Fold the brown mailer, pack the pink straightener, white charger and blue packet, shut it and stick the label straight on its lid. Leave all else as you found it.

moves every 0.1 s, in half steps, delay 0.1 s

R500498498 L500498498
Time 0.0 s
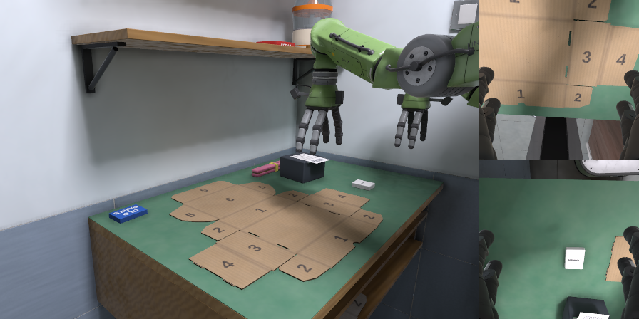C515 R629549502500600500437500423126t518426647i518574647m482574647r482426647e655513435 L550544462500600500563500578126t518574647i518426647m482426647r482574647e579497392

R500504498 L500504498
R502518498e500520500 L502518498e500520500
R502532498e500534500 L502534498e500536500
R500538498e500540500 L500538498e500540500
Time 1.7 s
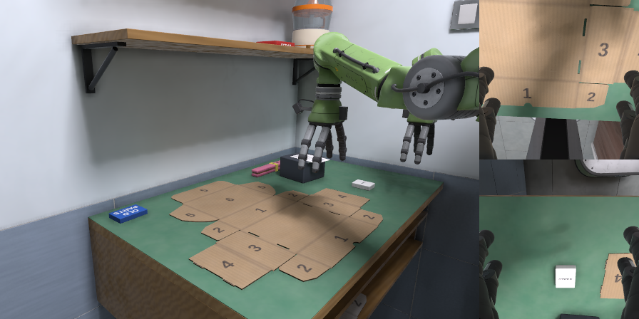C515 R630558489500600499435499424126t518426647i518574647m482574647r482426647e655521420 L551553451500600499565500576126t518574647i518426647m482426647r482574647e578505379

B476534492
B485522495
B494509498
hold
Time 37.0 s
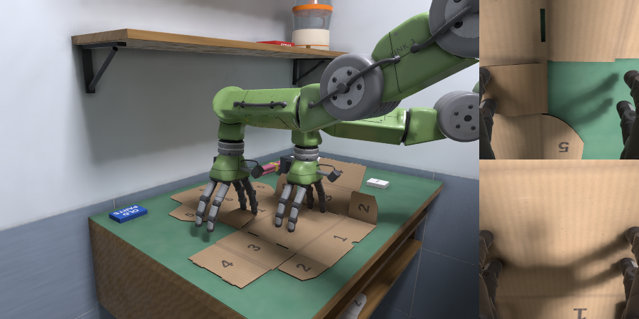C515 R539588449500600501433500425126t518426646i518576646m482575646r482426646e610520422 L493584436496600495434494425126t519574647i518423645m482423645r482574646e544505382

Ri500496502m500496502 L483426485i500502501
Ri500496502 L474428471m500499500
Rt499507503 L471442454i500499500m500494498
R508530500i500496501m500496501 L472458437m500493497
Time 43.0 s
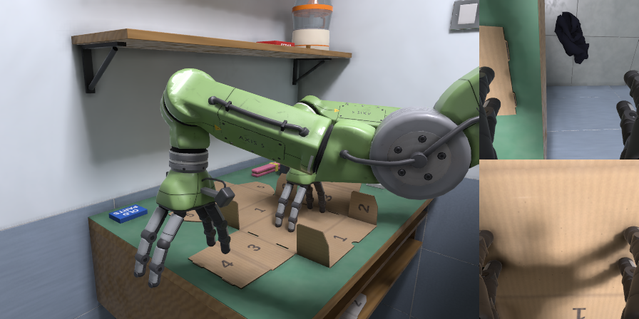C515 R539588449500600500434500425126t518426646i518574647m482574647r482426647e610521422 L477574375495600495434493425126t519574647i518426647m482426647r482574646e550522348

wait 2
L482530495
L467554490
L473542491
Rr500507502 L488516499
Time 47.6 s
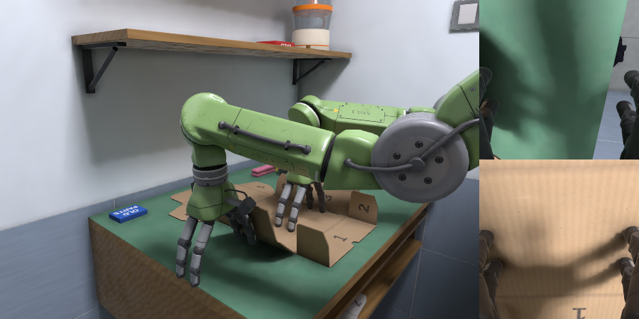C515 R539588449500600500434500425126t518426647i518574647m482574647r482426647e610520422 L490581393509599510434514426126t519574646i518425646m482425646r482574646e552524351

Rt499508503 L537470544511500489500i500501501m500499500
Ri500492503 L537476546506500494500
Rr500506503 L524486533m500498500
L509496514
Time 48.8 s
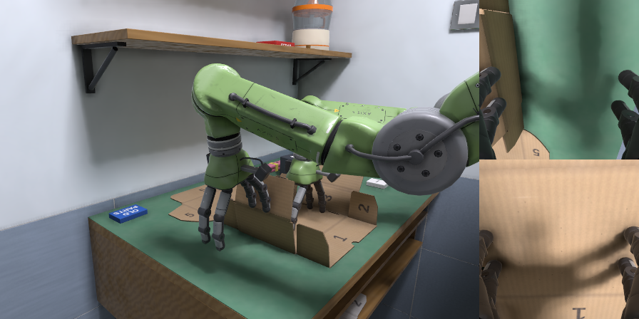C515 R539588449499600500434500425126t519425646i518574646m482574647r482426647e611521422 L498568402514598515435520427115t519566647i518435647m482435647r482565647e554522353

Rt499508503i500492503e506508500 L517416511487500511500t500493500i500510500m500510500r500489500e509456516
L531424510485500511500t500495500i500511500m500511500r500489500
L554448505485500511500t500495500i500511500m500510500r500489500
L582482497488500509500t500494500i500511500m500510500r500489500
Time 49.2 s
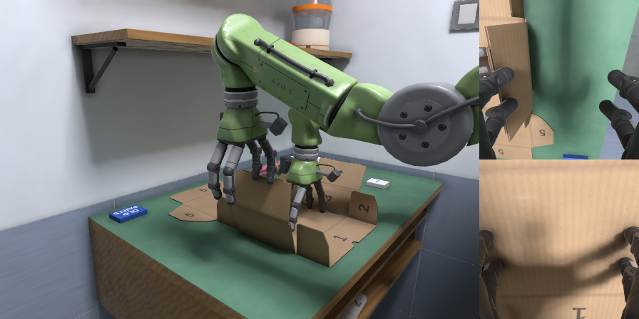C515 R539588449500600500434500425126t519426646i518574646m482574647r482426647e611521422 L505550403503600505434506425089t519556647i518450647m482449647r482551647e559514355

L596508489490500505500t500493500i500511500m500511500r500488500
L595524485494500502500t500492500i500511500m500511500r500488500
L587538485496500500500t500491500i500504500m500504500r500495500
Ri500492504 L579552483t500491500i500505500m500505500r500495500
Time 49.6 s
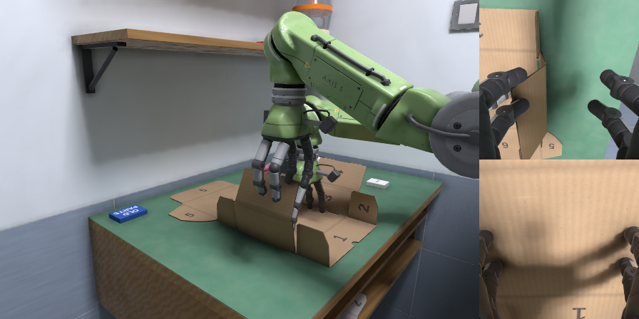C515 R539588449500600501434500425126t518426646i518574646m482574646r482426647e610521422 L522552400499600501434501425071t519548647i518461647m482461647r482539647e570517350

L569560486t500491500
Rr500506502 L556564491t500501500i500502500m500502500r500499500
L540566498t500494499i500512498m500512498r500488498
L520570505t500497500i500501500m500501500r500499500
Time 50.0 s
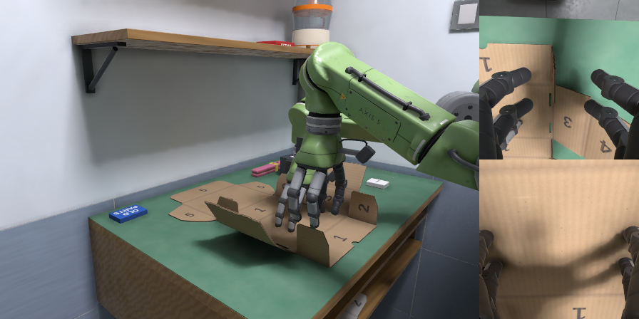C515 R539588449499600500434500425126t518426647i518574647m482574647r482426647e610521422 L536564397500600500434500425061t519541647i518464647m482463647r482537647e580525341

L508566508t500495499i500506499m500506499r500494499
L500554506t500498500i500495500m500495500r500504500
Ri500492502m500497502 L498536504i500496500r500503500
L498518502
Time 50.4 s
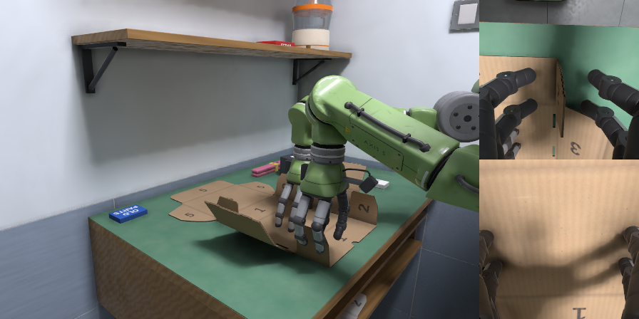C515 R539588449500600500434500425126t518426647i518574647m482574647r482426647e610521422 L538578398501600500434500425053t519536646i518467646m482466646r482533646e583531338

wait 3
Rm500496501
hold
Ri500491503 L498500500
hold
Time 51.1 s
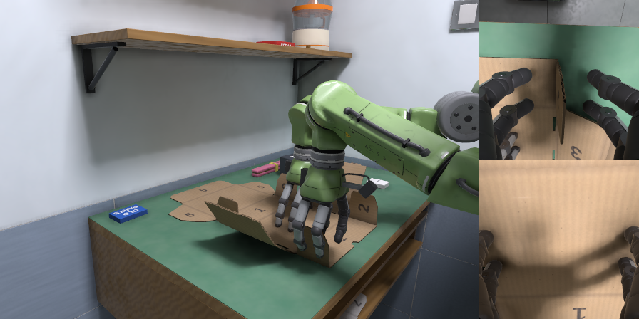C515 R539588449499600501434500425126t518426646i518574646m482574647r482426647e610521422 L538578398500600500434500425055t519535646i518465646m482464646r482535646e583532338

Rm500496501
hold
Rr500505502
Lm500509500r500491500
Rt499508503 Lm500505502r500495502
Lm500513497r500487497
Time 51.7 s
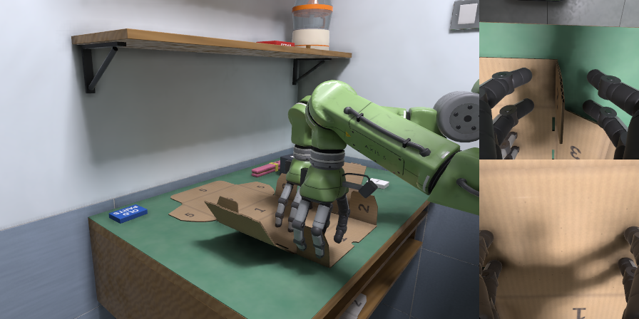C515 R539588449500600500434500425126t518426646i518574646m482574646r482426647e610521422 L538578398500600500434500425055t519535646i518465646m482465646r482534646e583532338

Lm500513497r500487497
Lm500513497r500487497
Lm500512496r500488496
Lm500512495r500488495
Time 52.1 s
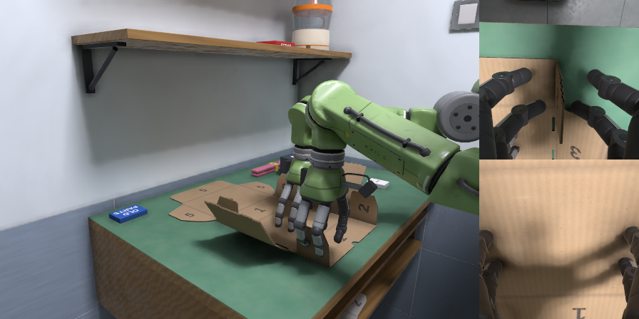C515 R539588449500600500434500425126t518425646i518574646m482574646r482426647e610521422 L538578398500600500434500425055t519536646i518465646m482480644r482519644e583532338

Rm500497502 Lm500512495r500488495
Lm500512494r500488494
Lm500511494r500489494
Lm500511494r500489494
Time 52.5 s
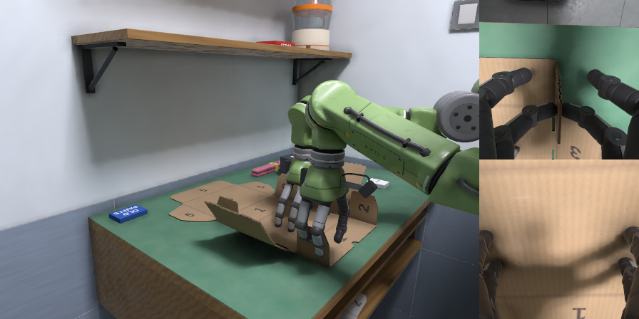C515 R539588449500600500434500425126t518426647i518574646m482574647r482426647e610521422 L538578398500600500434500425055t519536646i518465646m482492639r482508640e583532338

Ri500492504 Lm500511494r500489494
Lm500511494
L496500504r500489494
L491494517
Rt500508503 L484488529
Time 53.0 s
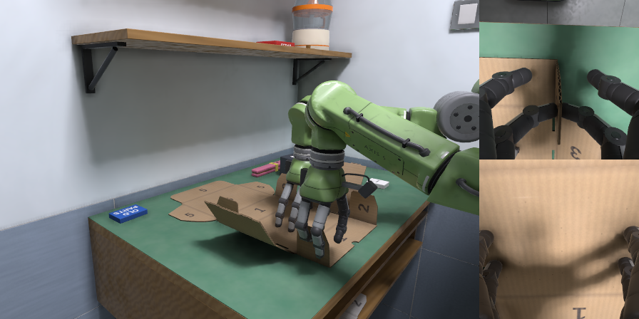C515 R539588449499600500434500425126t518426647i518574647m482574647r482426647e610521422 L538578398500600500434500425055t519536646i518465646m482493639r482507639e583532338

Ri500492502 L476490533
L468496534
Rm500496501 L464500534
L464506532
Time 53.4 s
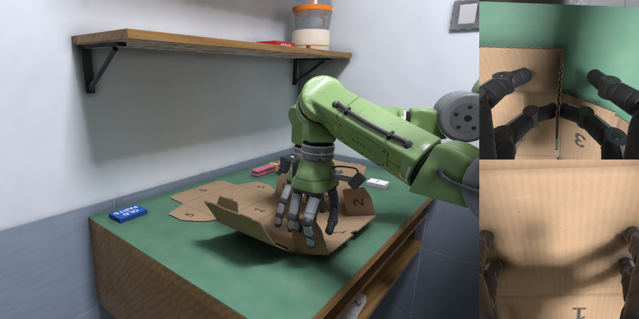C515 R539588449499600500433500425126t518426647i518574647m482574647r482426647e610521422 L534576404501600500434501425055t519536646i518465646m482493638r482507638e578530344

L464512530
L466518530
L468524528
L471528526
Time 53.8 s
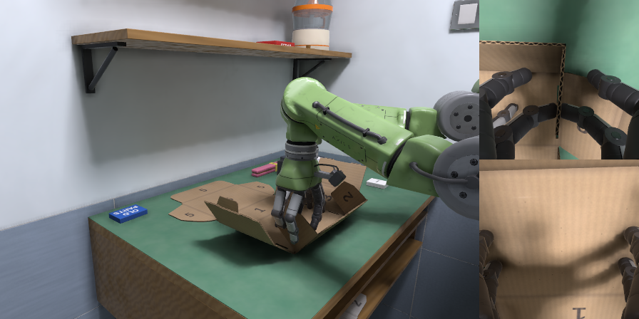C515 R539588449500600500433500425126t518426647i518574646m482574647r482426647e610521422 L528577410501600500434500425055t519536646i518465646m482493638r482507638e573529350

L475532521
R510526499 L479534519
R508504500 L487526513
R508474500
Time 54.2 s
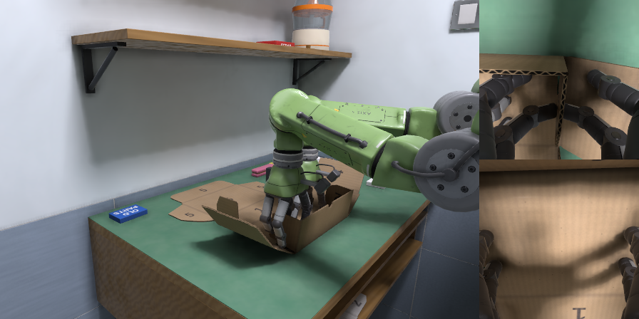C515 R539588449500600500433500425126t519426647i518574646m482574646r482426647e610521422 L523583414501600500434500425055t519535646i518465646m482493638r482507638e570529355

R512438495t500506502m500497501r500504501
R517410487t500498499i500502499m500501499r500499499
R528404468t500494498i500506498m500503499r500496499
R537412454t500493498i500507498r500495499
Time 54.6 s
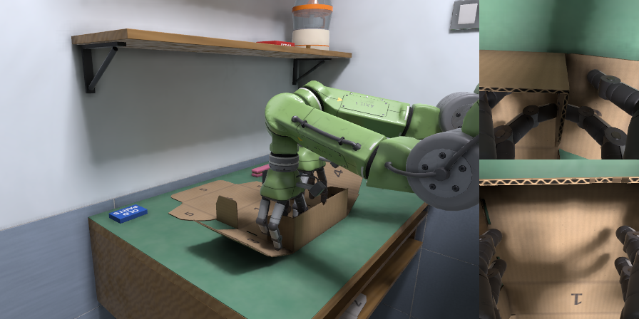C515 R541577448500600500434500425118t518433649i518567649m482571648r482431648e613521421 L521584415501600500434500425055t518535646i518465646m482493638r482507638e569529355

R551440441t500496498r500497499
R556474437t500498499
R540522458
R517558485
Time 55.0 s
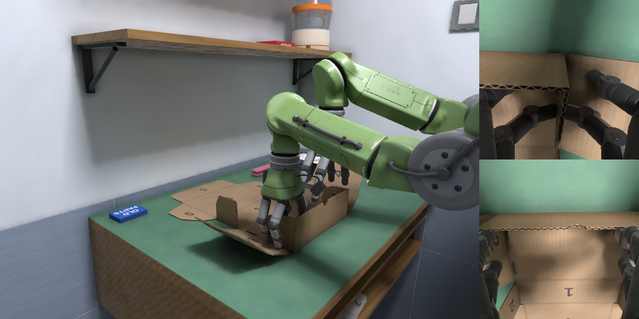C515 R550564437499600500434500425126t518426647i518574647m482574647r482426647e622522415 L522584415500600501434501425055t518535646i518465646m482493638r482507638e569529355

R502574500496500496500
R496574502494500494500m500504499
R494568504494500492500m500505498
R494564504496500492500m500505498
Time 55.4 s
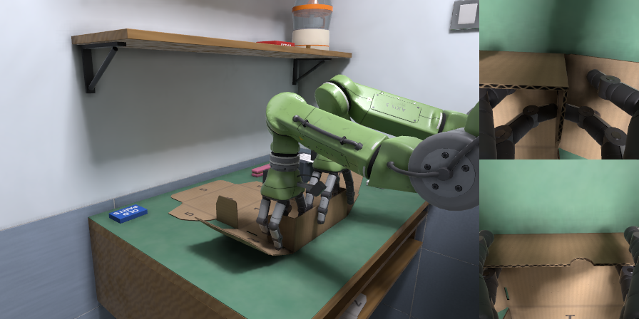C515 R551580435503600497434500425126t518426647i518574647m482572647r482426647e622526415 L521584415500600501434501425054t519535646i518465646m482493638r482507638e569529355

R498554502m500501499
R500542500
R502524500
Rm500498501
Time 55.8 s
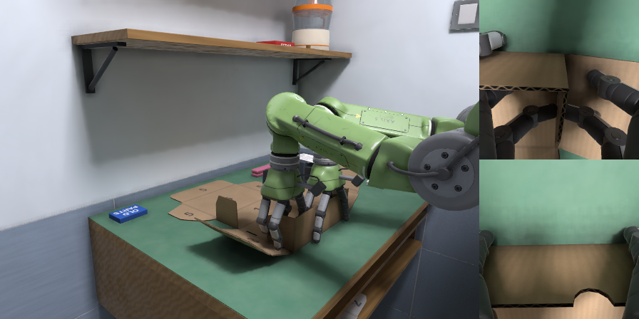C515 R550588435505600496433500425126t518426647i518574647m482575646r482424646e621526416 L522584415500600501434500425055t519535646i518465646m482493638r482507638e569529355

hold
Rr500503502
Rm500498502 L502506498m500508496r500492496
Ri500500499m500497502r500504502 L502504498m500503499r500497499
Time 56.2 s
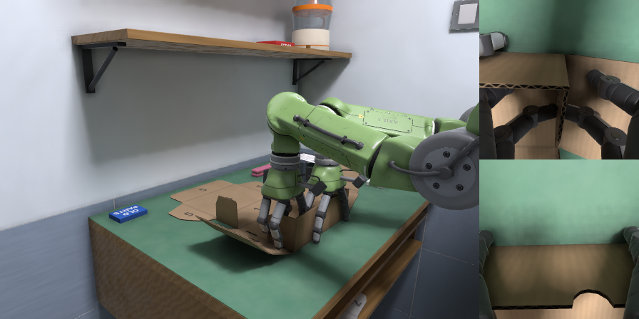C515 R550588435503600497433500425126t518426647i518574647m482575646r482424646e622527415 L522584415500600501434500425055t519535646i518465646m482493638r482507638e569528355

Rt500501500 L502500498m500499500r500501500
Rr500505502 L502498498t500502500i500498500
L498494500t500503500i500497500m500499500r500501500
L483474515t500504500i500496500m500498500r500502500
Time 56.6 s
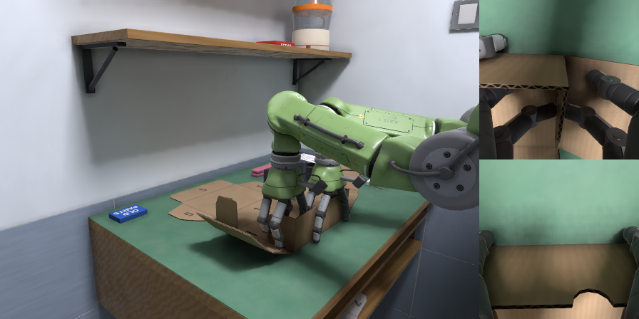C515 R550588435503600497433500425126t518427647i518573646m482575646r482424646e622527415 L522583415500600500434501425056t519536646i518464646m482491639r482508639e569528355

Ri500501500m500496502r500506503 L464452530500502500500m500498500r500502500
L452448541t500501500i500499500m500498500r500502500
Rr500507503 L444456545t500498500i500502500m500491503r500509503
Rt500499500 L439468550t500496500i500504500m500481506r500518506
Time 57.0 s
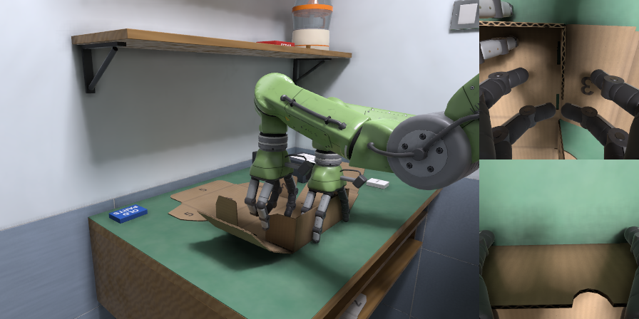C515 R550588435503600497433500425126t518427647i518574646m482575647r482424646e622527415 L514574421500600500433501426062t519539646i518461646m482489639r482511639e564524361

L433478554t500497500i500503500m500480506r500521506
Rr500508503 L435490552m500484505r500517505
Rm500495502 L440498545m500491502r500510502
Ri500500501 L456514535500500502500m500495501r500505501
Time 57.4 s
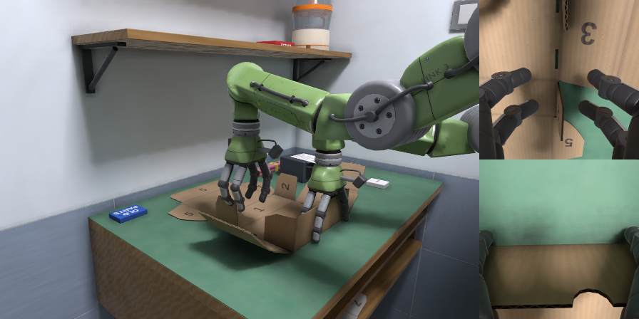C515 R550588435503600497433500425126t518426647i518574646m482575647r482424646e622527415 L500570433501600500433500426056t519536646i518464646m482468646r482532646e550512375

Rr500509503 L471530526
L481540519
Rt501500500r500510503 L483536517r500501500
Ri500499500m500494501 L489524511
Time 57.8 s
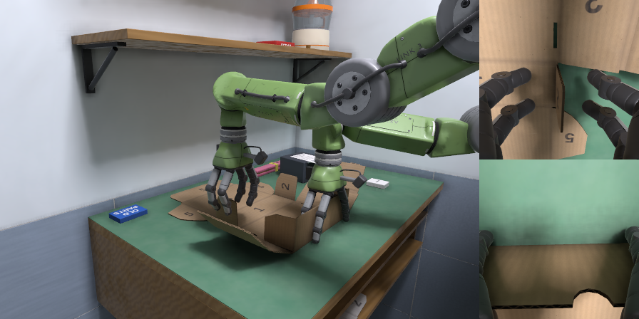C515 R550588435503600497433500425126t518426647i518575647m482575646r482424646e622527415 L495576437500600499433500426056t519536646i518464646m482466646r482534646e546507379

Ri500499500
Rt500501500i500499500r500511504
Ri500499500m500493503
Rr500512504 Lm500508500r500492500
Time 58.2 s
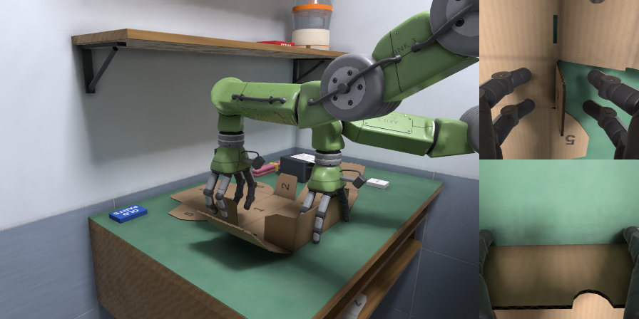C515 R550588435503600497433500425126t519426647i518574647m482576645r482424645e622527415 L494578438500600500433500426056t519536646i518464646m482465646r482535646e544506381

Rt499500500 Lm500506502r500495502
Rm500492503 Lm500513497r500487497
Ri500501499r500513504 Lm500513497r500487497
Rm500491504r500513505 Lm500513497r500487497
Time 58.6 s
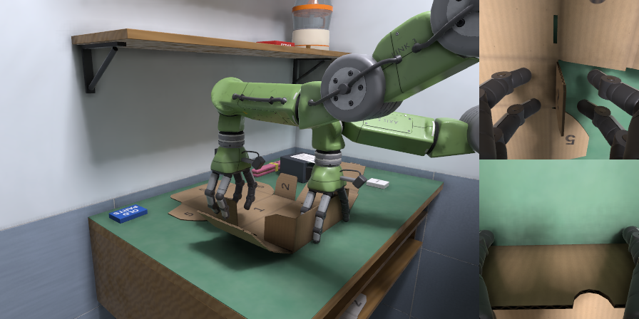C515 R550588435503600497433500425126t518426647i518573647m482576645r482424645e622527415 L494578438500600500433500426056t519536646i518464646m482477645r482523645e545506381

Lm500512496r500488496
Rr500514505 Lm500512495r500488495
Ri500501500m500490504r500514505 Lm500512495r500488495
Rr500515505 Lm500512494r500488494
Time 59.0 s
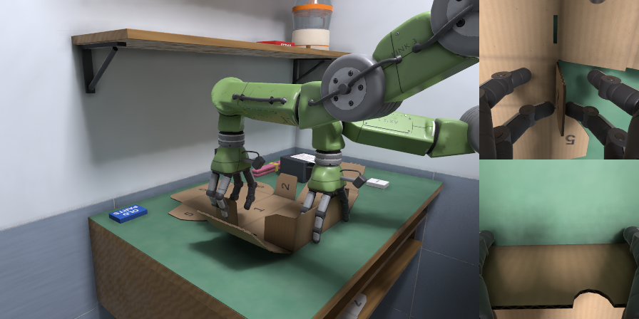C515 R550588435503600497433500425126t518426647i518573646m482575646r482424646e622527415 L494578438500600500433500426056t519536646i518464646m482490641r482511641e545506381

Ri500501500 Lm500511494r500489494
Rr500515506 Lm500511494r500489494
Rm500489504r500516506 Lm500511494r500489494
Rt500499500
L502498500
Rr500517505 L514492495
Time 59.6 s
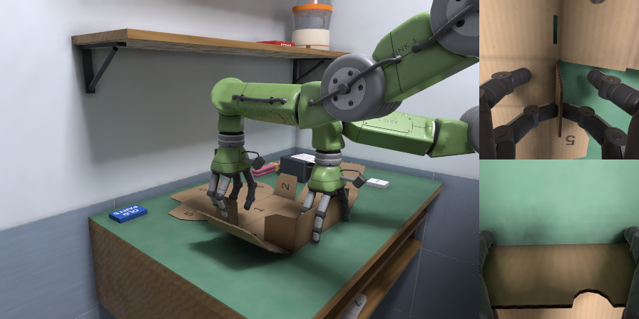C515 R550588435503600497433500425126t518426646i518574646m482575646r482424646e622527415 L494578438500600500433500426056t519536646i518464646m482493639r482508639e545506380

Rm500488504 L527486488
L535488480
Rt501501500r500518505 L535492474
Rr500518506 L536498470
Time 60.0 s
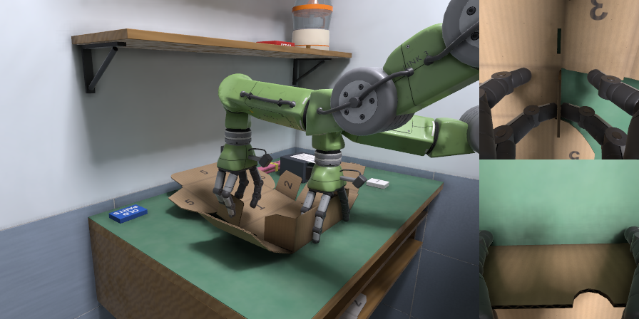C515 R550588436503600497433500425126t518425646i518574646m482575646r482424646e622527415 L499576435499600500433500426056t519536646i518464646m482493639r482508639e549511377

Ri500499500m500487505 L536504468
Rr500519506 L536510470
L534518470
L534524470
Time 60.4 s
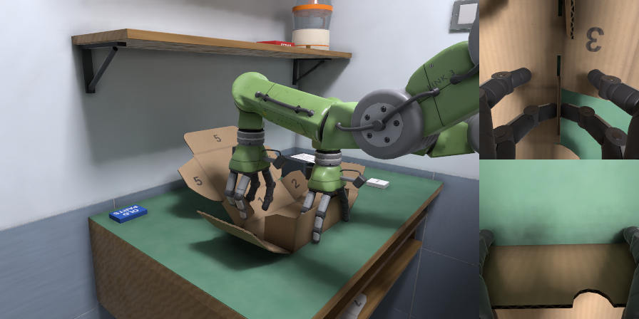C515 R550588435503600497433500425126t519426647i518573647m482575646r482424646e622527415 L505575429499600501433500426056t519536646i518464646m482493639r482507639e555518370

Rt499500500m500486504r500520506 L530530472
Ri500501500 L529536476
L525538479
Rm500485505r500521506 L515528487
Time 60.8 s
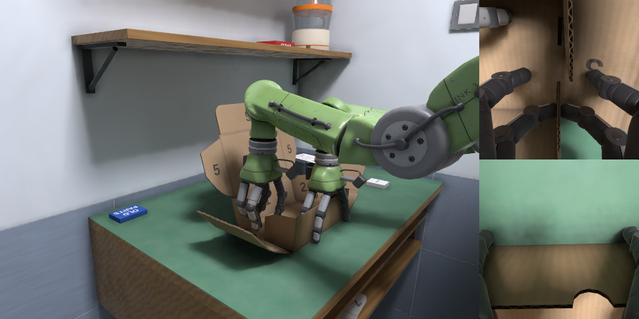C515 R550588435503600497433500425126t518426647i518574647m482575646r482424646e622527415 L512580424499600501433500426056t519536646i518464646m482494638r482507638e561524364

L506516494
hold
Rr500522506
Rt500499500m500484505 Lt500491500i500509500
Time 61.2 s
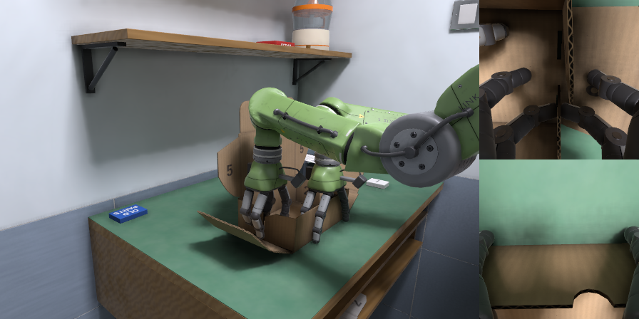C515 R550588436503600497433500425126t518426647i518574647m482575646r482425646e622527415 L513582422499600501433500426056t519536646i518464646m482494638r482507638e562524363

Lt500489502i500506502
Rm500483505 Lt500488502i500513498
Rm500483506r500522507 Lt500487501i500513497
Rr500523507 Lt500485499i500513497
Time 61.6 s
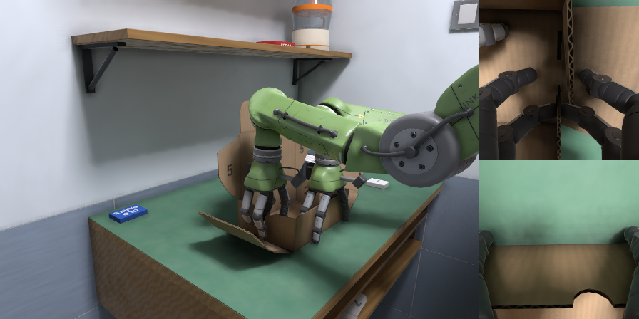C515 R550588436503600497433500425126t518425647i518574647m482575646r482425646e622527415 L513582422499600500433500426035t519524648i518473647m482494638r482507638e562524363

Lt500484497i500513496
Rt500501500m500482506 Lt500487497i500512496
Li500512495
Li500512495
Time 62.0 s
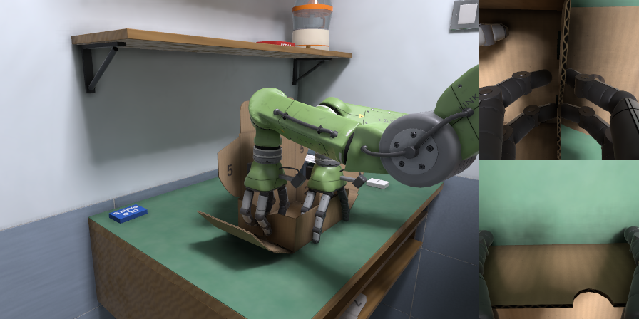C515 R550588436503600497433500425126t518426647i518574647m482575646r482425646e622527415 L513582422499600500433500426005t519508646i518487642m482494638r482507638e562524363

Rr500524506 Lt500497499i500512494
Rt501500500 L502506500
Rm500481505 Lt500497499i500511494
Lt500494497i500511494
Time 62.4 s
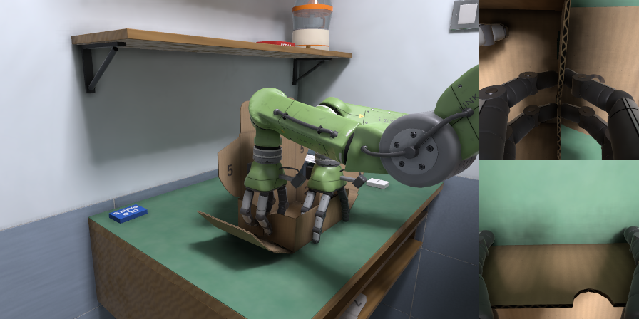C515 R550588436503600497433500425126t519426647i518574647m482575646r482425646e622527415 L513582422499600500433500426000t519507646i518492641m482494638r482507638e562524363

Rt500503500i500497500m500487503r500516504 Lt500492496
R502508502t499508500i500492500m500488501r500513501 L502510498504500504500t500489494
R500490504496500496500t499512500i500488500m500486501r500514501 L502512498511500511500t500487493
R498458504500500502500t500510500i500489500m500485501r500514501 L502514498515500515500t500486493
R500426502504500506500t500508500i500489500m500488500r500512500 L504516498515500515500t499486493
